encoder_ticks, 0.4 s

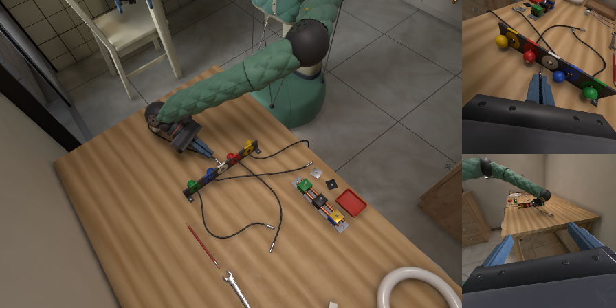R joints 33 68 -28 123 -53 36 -59, 680 -248 948, 35 92 -15, 93 -32 18, 110. L joints 102 33 -124 79 -104 115 149, 865 408 788, -25 80 -54, 95 31 2, 4. Torso joints 477. Camera 1080 892 1642, -27 -43 -86, -74 66 -10
2424,2819,1730,3443,1448,2460,1377,110,3207,2424,643,2952,867,3355,3742,4,477

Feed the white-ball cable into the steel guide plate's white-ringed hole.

2424,2820,1730,3443,1448,2460,1377,110,3217,2411,609,2974,811,3360,3741,0,477
